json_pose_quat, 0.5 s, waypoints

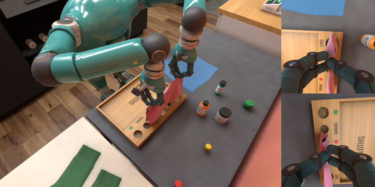R 568 -218 157, 0 0 -100, -100 3 0, 0, tips 0 -7 143, 12 6 145, -12 6 145. L 569 -41 163, -1 1 -100, 100 -3 -1, 0, tips 0 6 143, 12 -7 146, -12 -7 145. Base. Camera 775 -507 654, -41 46 -79, 74 67 1
{"right": {"position": [0.568, -0.218, 0.157], "rotation": [0.001, 0.698, -0.716, 0.001], "gripper": 0.000, "thumb": [0.000, -0.007, 0.143], "index": [0.012, 0.006, 0.145], "middle": [-0.012, 0.006, 0.145]}, "left": {"position": [0.569, -0.041, 0.163], "rotation": [0.005, -0.718, -0.696, 0.001], "gripper": 0.000, "thumb": [0.000, 0.006, 0.143], "index": [0.012, -0.007, 0.146], "middle": [-0.012, -0.007, 0.145]}, "base": [0.000, 0.000, 0.000]}

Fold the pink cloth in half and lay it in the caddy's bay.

{"right": {"position": [0.582, -0.258, 0.156], "rotation": [0.001, 0.698, -0.716, 0.003], "thumb": [0.000, 0.003, 0.138], "index": [0.012, 0.000, 0.143], "middle": [-0.012, -0.001, 0.142]}, "left": {"position": [0.584, -0.082, 0.161], "rotation": [0.001, -0.718, -0.696, -0.001], "thumb": [0.000, -0.002, 0.139], "index": [0.012, 0.000, 0.143], "middle": [-0.012, 0.000, 0.141]}}
